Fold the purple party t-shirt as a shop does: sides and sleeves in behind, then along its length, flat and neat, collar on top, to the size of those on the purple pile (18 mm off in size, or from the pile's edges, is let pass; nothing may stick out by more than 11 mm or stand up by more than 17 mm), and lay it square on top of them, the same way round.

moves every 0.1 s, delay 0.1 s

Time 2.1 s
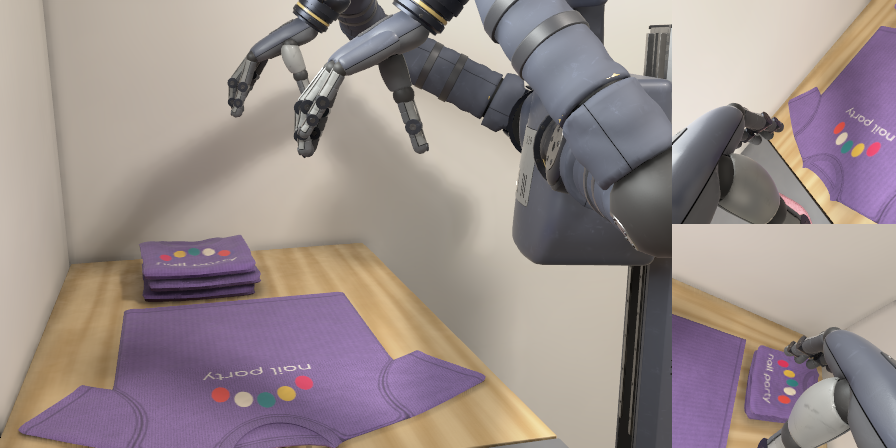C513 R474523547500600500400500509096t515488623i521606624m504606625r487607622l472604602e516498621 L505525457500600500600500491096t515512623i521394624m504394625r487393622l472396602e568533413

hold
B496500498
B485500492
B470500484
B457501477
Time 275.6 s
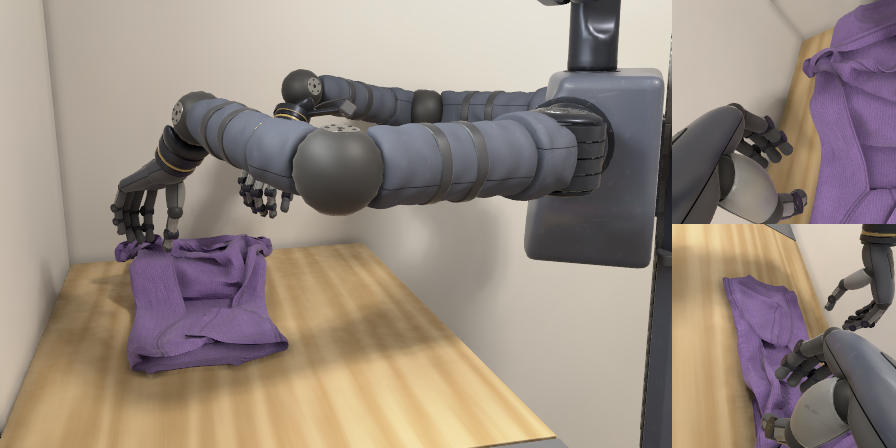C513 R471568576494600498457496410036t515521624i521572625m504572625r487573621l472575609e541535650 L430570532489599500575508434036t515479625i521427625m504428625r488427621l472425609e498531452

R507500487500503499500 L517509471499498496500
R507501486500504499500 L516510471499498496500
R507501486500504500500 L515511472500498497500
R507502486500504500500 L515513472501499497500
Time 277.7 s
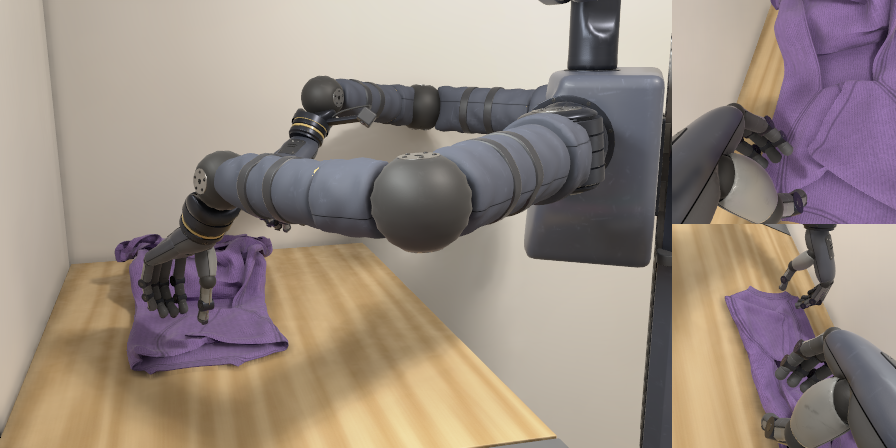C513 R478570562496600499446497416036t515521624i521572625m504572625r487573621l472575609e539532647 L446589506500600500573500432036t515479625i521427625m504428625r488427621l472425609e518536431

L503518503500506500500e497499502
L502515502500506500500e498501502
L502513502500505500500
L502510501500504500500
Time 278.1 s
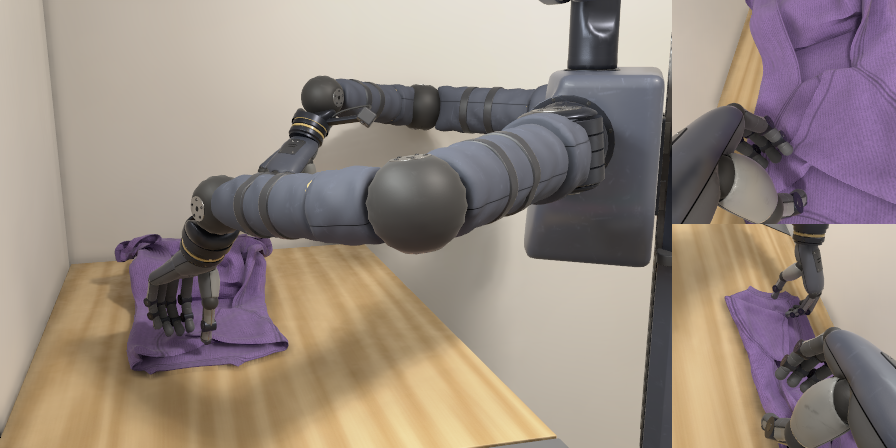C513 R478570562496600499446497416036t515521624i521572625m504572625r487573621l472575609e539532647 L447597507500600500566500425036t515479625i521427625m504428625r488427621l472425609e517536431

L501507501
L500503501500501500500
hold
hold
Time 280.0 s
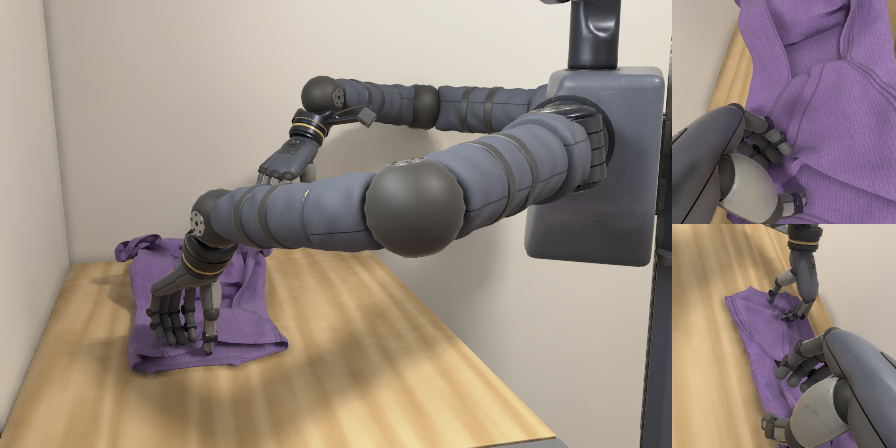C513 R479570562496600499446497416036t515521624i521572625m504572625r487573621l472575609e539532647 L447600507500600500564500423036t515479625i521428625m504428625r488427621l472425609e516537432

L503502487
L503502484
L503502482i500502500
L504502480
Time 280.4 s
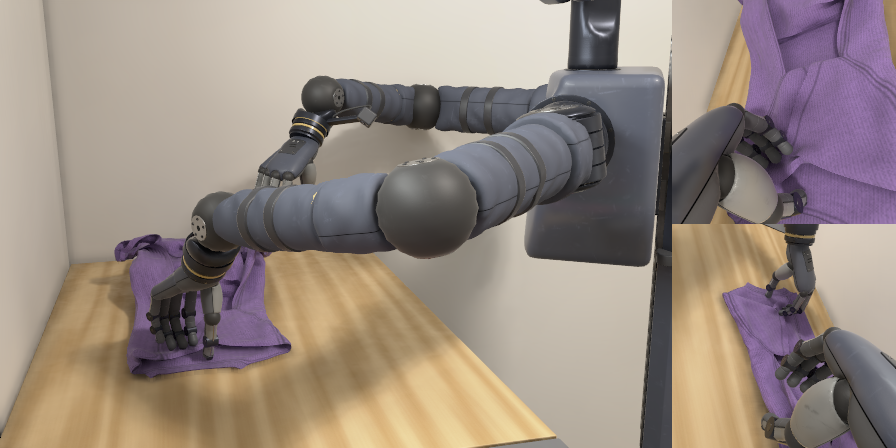C513 R479570562496600499446497416036t515521624i521572625m504572625r487573621l472575609e539532647 L448600504500600500564500423036t515479625i521427625m504428625r488427621l472425609e519537429

L505502479
L505502478i500503500
L504502478
L504502478i499503500
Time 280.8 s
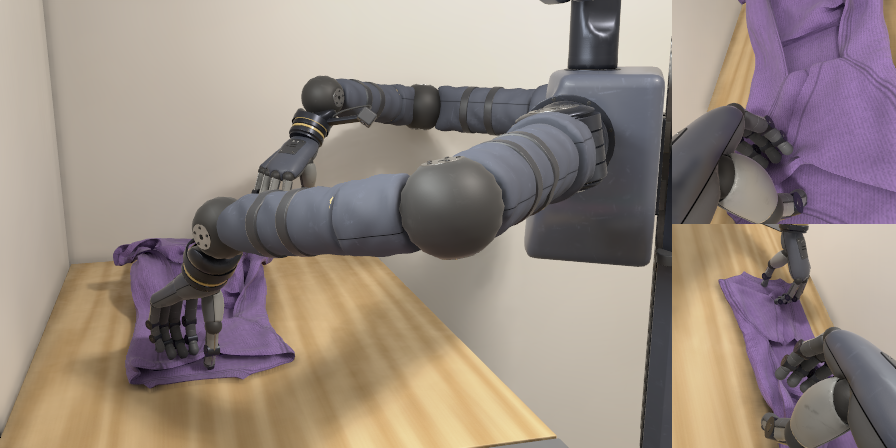C513 R479570562496600499446497416036t515521624i521572625m504572625r487573621l472575609e539532647 L450600495499600500564501423036t515479625i521427626m504428625r488427621l472425609e525536426

L505502478
L505503478
L505503478
L504502478i500502499
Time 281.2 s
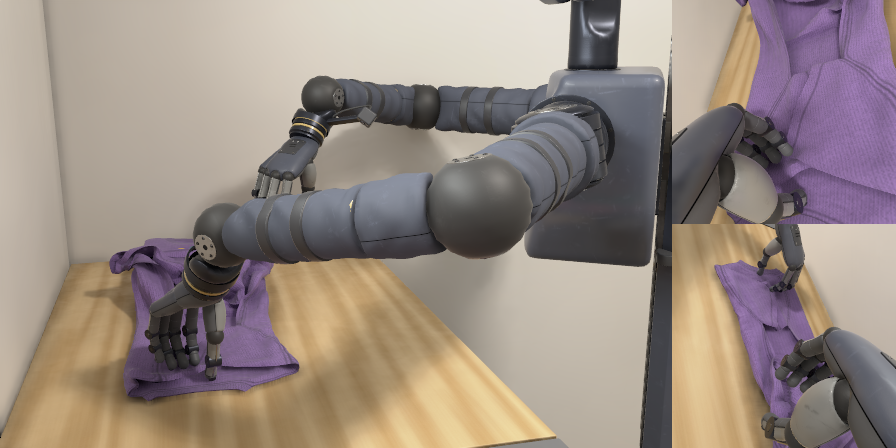C513 R479570562496600499446497416036t515521624i521572625m504572625r487573621l472575609e539532647 L452600486499600500564501423036t515479625i521428626m504428625r488427621l472425609e530535423

L504502478
L504502478
L505502478i500501500
L505502478
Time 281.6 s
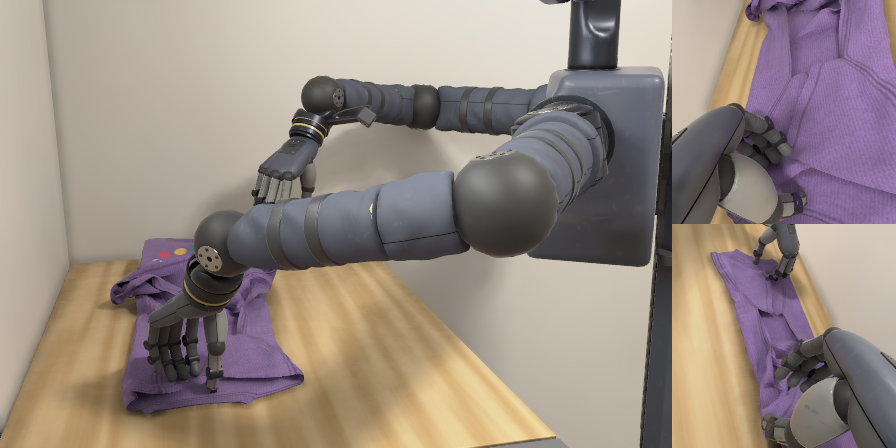C513 R479570562496600499446497416036t515521624i521572625m504572625r487573621l472575609e539532647 L454600477500600500564500423035t515479625i521429625m504428625r488427621l472425609e535534420

L504502478i500501500
L504502478i500501500
L505502478
L505502478
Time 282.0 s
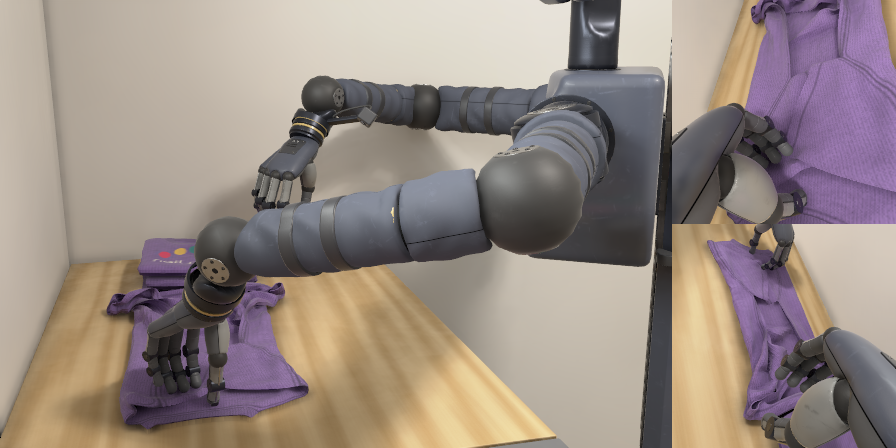C513 R479570562496600499446497416036t515521624i521572625m504572625r487573621l472575609e539532647 L456600469500600500564500423036t515479625i521428625m504428625r488427621l472425609e540533418

L504502478
L504502478
L505502479
L504502480
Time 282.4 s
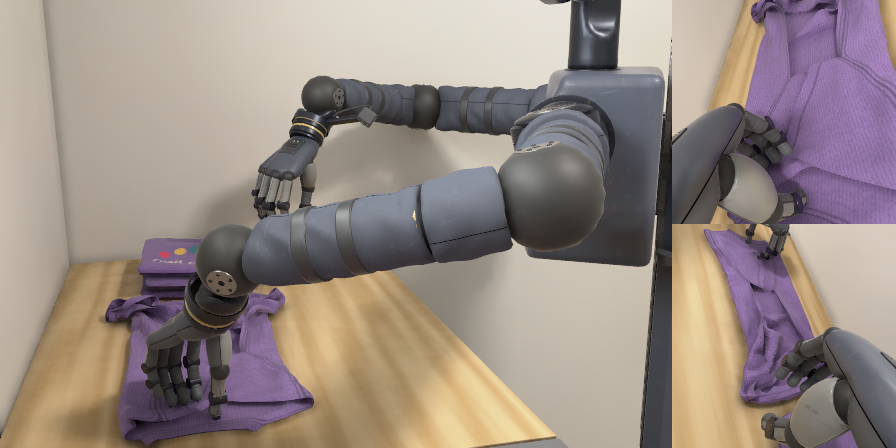C513 R479570562496600499446497416036t515521624i521572625m504572625r487573621l472575609e539532647 L457600460500600500564500423036t515479625i521428625m504428625r488427621l472425609e544532417

L504502482
L503502484
L503502486
L502502489
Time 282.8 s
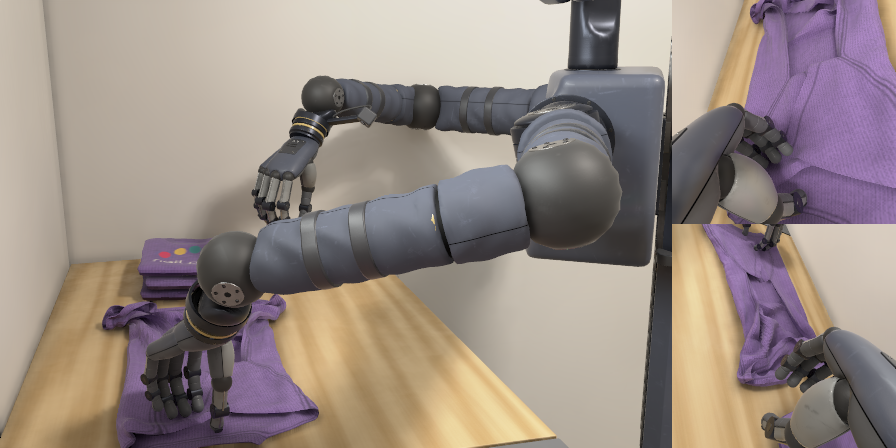C513 R479570562496600499446497416036t515521624i521572625m504572625r487573621l472575609e539532647 L459600453500600500564500423036t515479625i521428625m504428625r488427621l472425609e547531416

L502502492
L501502495
hold
hold
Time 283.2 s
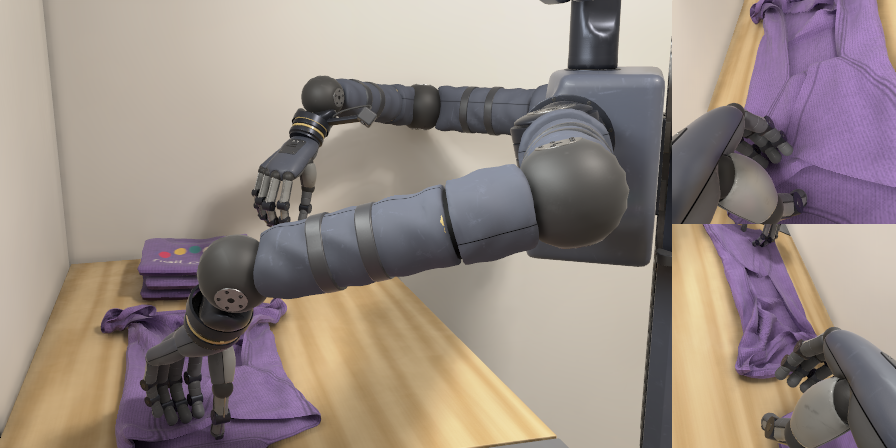C513 R479570562496600499446497416036t515521624i521572625m504572625r487573621l472575609e539532647 L460600450500600500564500423036t515479625i521428625m505428625r488427621l472425609e548531416

hold
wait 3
R492505498500501500500
R484510496 Li500502501
R476516493
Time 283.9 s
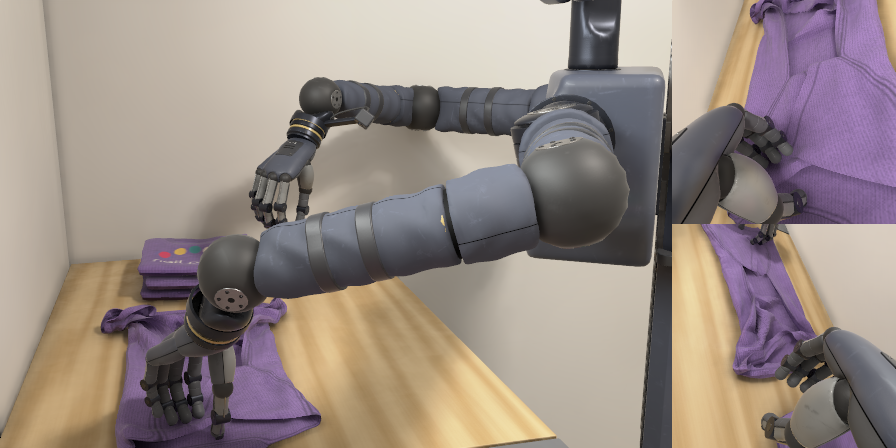C513 R477571562496600499446497416036t515521624i521572625m504572625r487573621l472575609e539533646 L460600450500600500564500423036t515479625i521428625m504428625r488427621l472425609e548531416

R469520491500501499500
R465522490500502499500
R464522489 Li500501499
R467520490500502500500
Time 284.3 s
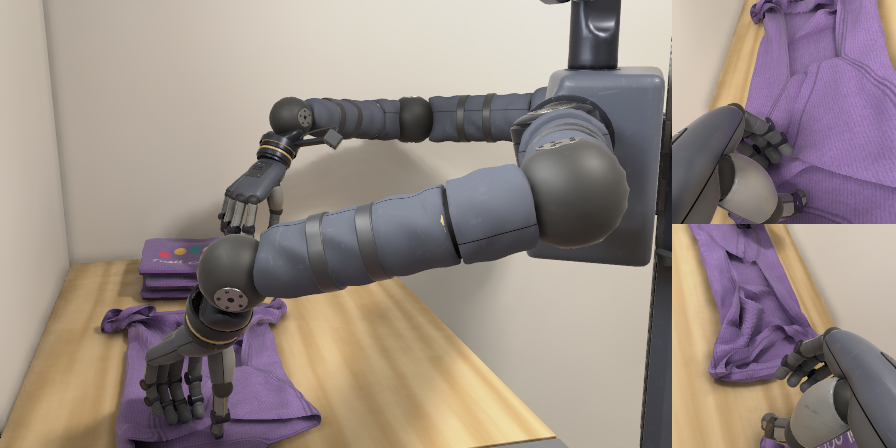C513 R463580558498600499444498417036t515521624i521572625m504572625r487573621l472575609e533537636 L460600450500600500564500423036t515479625i521428626m504428625r488427621l472425609e548531416

R470518491500502500500
R474515492500502500500
R478513493500502500500
R482510494
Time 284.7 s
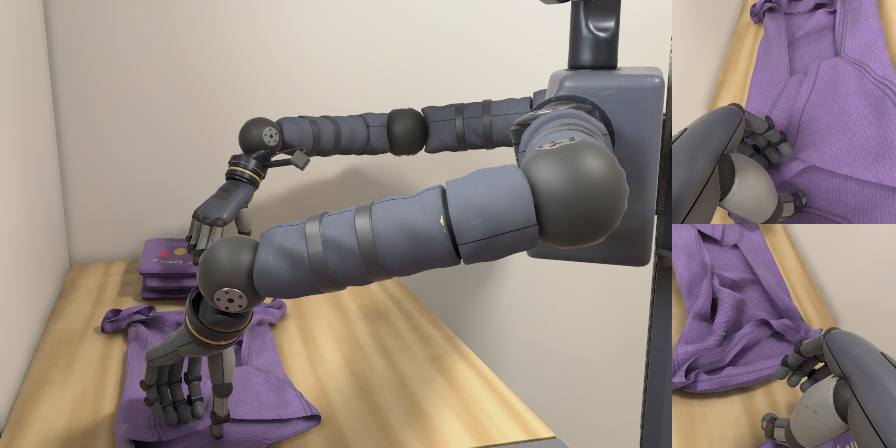C513 R451587554499600499442499419036t515521624i521572625m504572625r487573621l472575609e529542622 L460600450500600500564500423036t515479625i521428625m505428625r488427621l472425609e548531416

R485508495501502500500
R488507496
R491505496500502500500
R494503498500502500500
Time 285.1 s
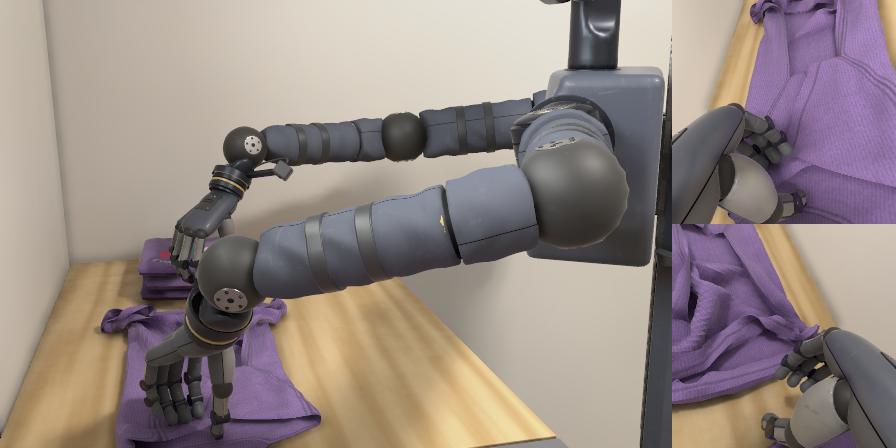C513 R445591552500600500440500420036t515521624i521572625m504572625r487573621l472575609e527543612 L460600450500600500564500423036t515479625i521428625m505428625r488427621l472425609e548531416

R496501499
R500499500
R505496500500499500500
R511491502500498500500e501494517
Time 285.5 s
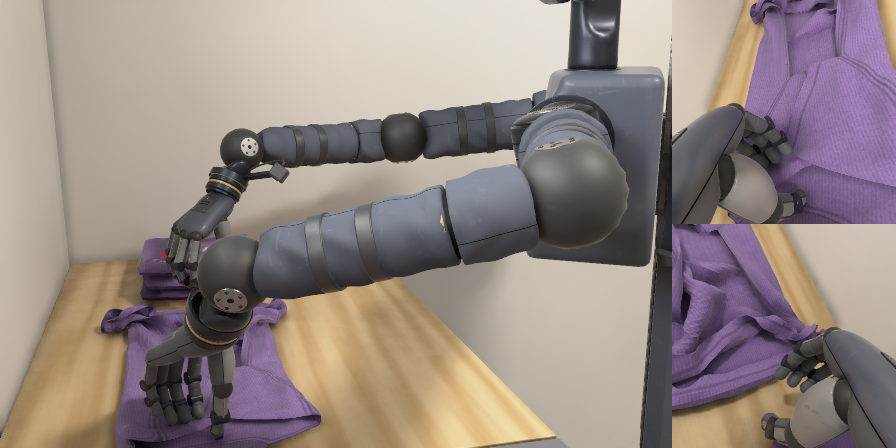C513 R444591551500600500439500421036t515521624i521572625m504572625r487573621l472575609e527543609 L460600450500600500564500423036t515479625i521428625m505428625r488427621l472425609e548531416

R516487503500498500500e503492524
R522484503500498499500e505491528
R525482504500497499500e507491529
R525482504e507491527
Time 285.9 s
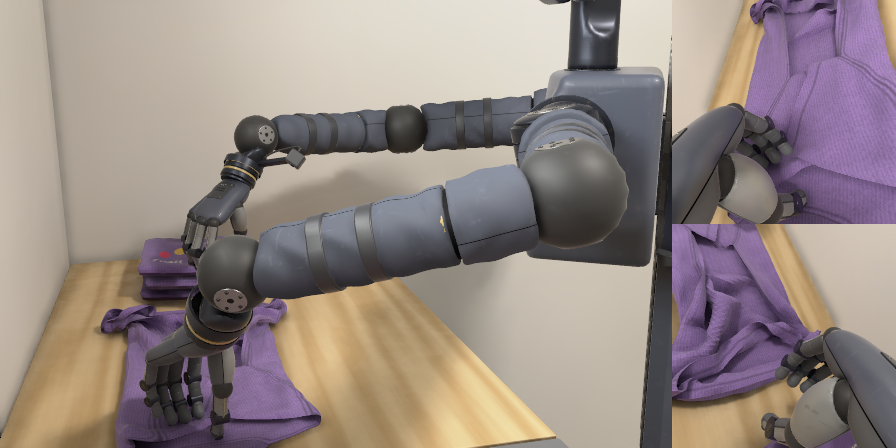C513 R452585553500600500442500419036t515521624i521572625m504572625r487573621l472575609e528540619 L460600450500600500564500423036t515479625i521428625m505428625r488427621l472425609e548531416

R523482503500498500500e507491523
R519487503e506493518
R512490502
R506496501 Li499502500
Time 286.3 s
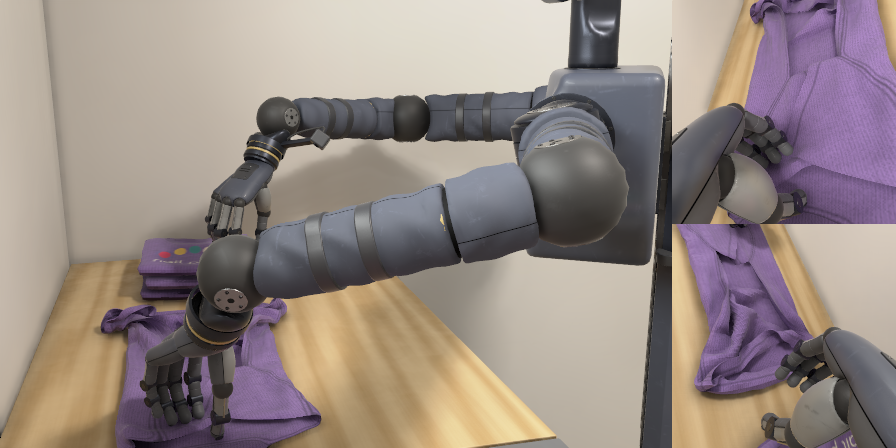C513 R461579554499600500444500417036t515521624i521572625m504572625r487573621l472575609e531536629 L460600449500600500564500423036t515479625i521428625m505428625r488427621l472425609e548531416

hold
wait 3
Li500501500
L499502501 B500500502
R500501498500499500500 L498502502500501500500 B500500504
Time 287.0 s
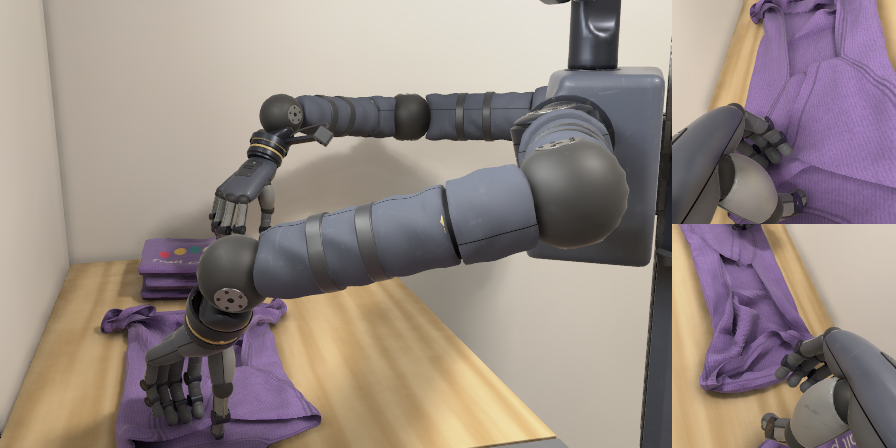C513 R462578555500600500444500417036t515521624i521572625m504572625r487573621l472575609e531536630 L460600450500600500564500423036t515479625i521428625m504428625r488427621l472425609e548531416

R500501495 L498502503 B500500508
R499500493500499500500 L497502504 B500500511
R499499492500499500500 L497502505499501499500 B500500514
R499500493500498500500 L495502508499502499500 B500500516
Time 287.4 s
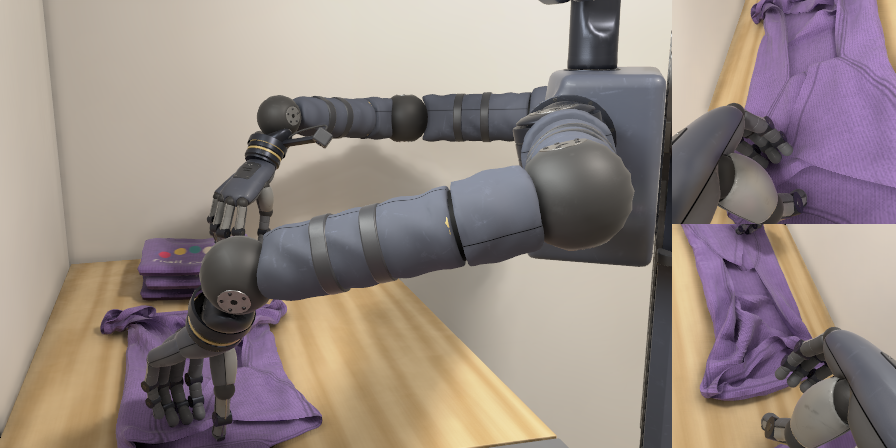C513 R462578550500600500446500416036t515521624i521572625m504572625r487573621l472575609e529536628 L460600448499600501565501424036t515479625i521428626m505428625r488427621l472425609e549532415

R500500494 L493502511500503500500i501501500 B500500519
R500500495500499500500 L491503514500503500500 B500500520
R500500495 L490502515499503500500 B500500521
R500500496 L488502518499504500500i500502499 B500500522
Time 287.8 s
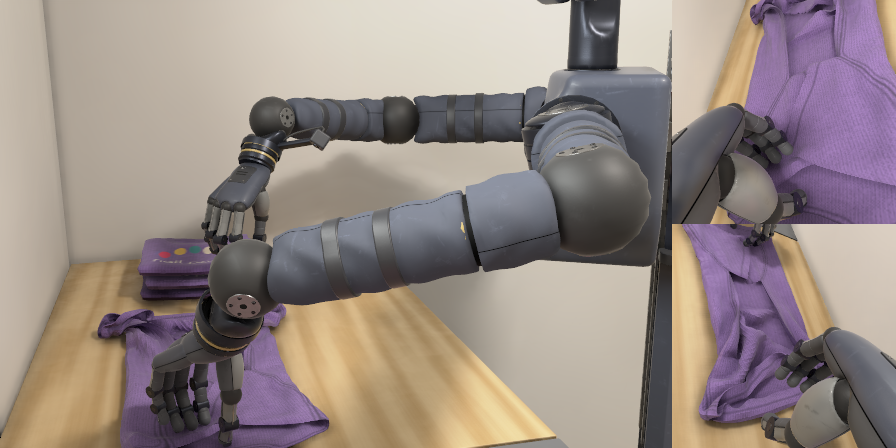C513 R462578540500600500453500412036t515521624i521572625m504572625r487573621l472575609e524536621 L463600445499600501566501425036t515479625i521427626m505428625r488427621l472425609e552532413

R500500497500499500500 L487502519500504499500i500503499 B500500523
R499500498 L487502520500504499500 B500500523
L486502520499504500500 B500500522
L486502521499504500500i499502500m499500501 B500500521
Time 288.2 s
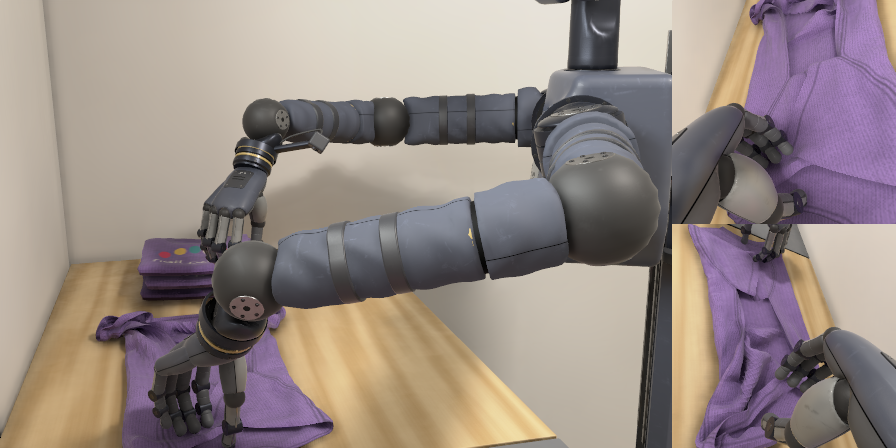C513 R462578529500600500460500408036t515521624i521572625m504572625r487573621l472575609e518536614 L464600444500600501567500426036t515479625i522428625m505428625r488427621l472425609e553534412

R500500501 L486502521500504500500 B500500520
R500500502500501500500 L487502519500504500500 B500500519
R500501503 L488502518499504500500m500499500 B500500516
R499500504500501500500 L488502517499504500500 B500500513
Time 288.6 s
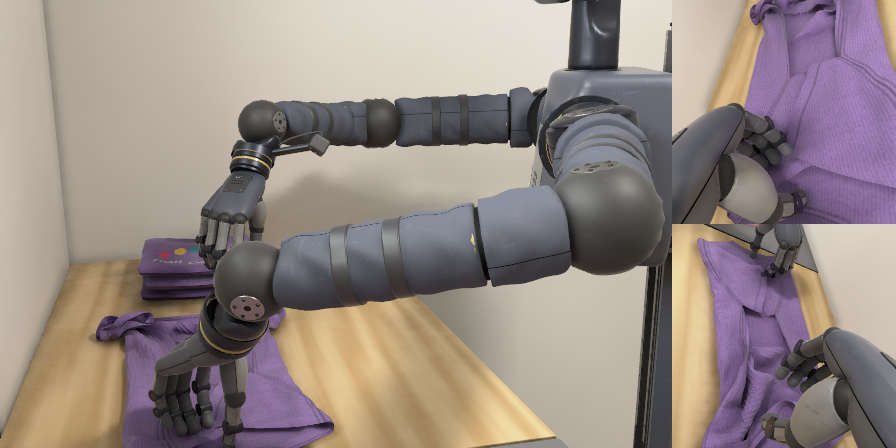C513 R463578521500600500465500406036t515521624i521572625m504572625r487573621l472575609e514536609 L464600444500600501567501426035t515479625i521428625m504429625r488427621l472425609e554536411

R498500506 L489502516500503499500 B500500511
R498500506500501500500 L490502514500502499500i500499501m500498501 B500500508
R499501506 L492501512499502500500i500497501 B500500505
R499500507500502500500 L494501510499502500500
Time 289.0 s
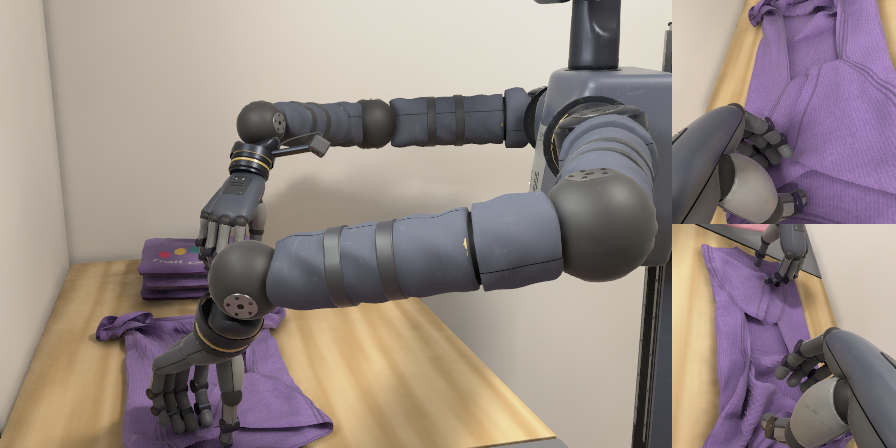C513 R464578518500600500467500406036t515521624i521572625m504572625r487573621l472575609e512536608 L462600446500600501566500425033t515479625i521432625m504429625r488427621l472425609e552537411

R499500507 L495502509500502500500i500495501
R499500506500501500500 L496502506
L498502504i501495501
Li501495501m500498500
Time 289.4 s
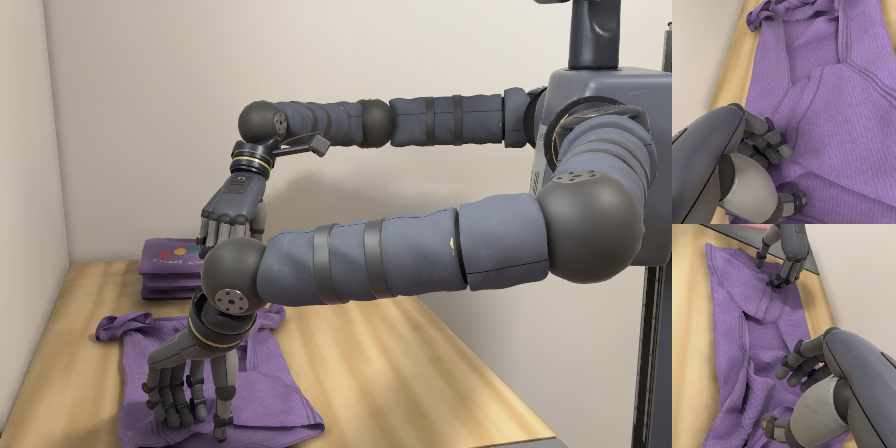C513 R464578520500600500466500406036t515521624i521572625m504572625r487573621l472575609e512536610 L460600448500600500565500424035t515479625i520430625m504428626r488427621l472425609e550538412

R499500500 L499502501i501495501
Li500495501
L500502500
Li500495501m501500500
hold
L500500500500500500500m500501500
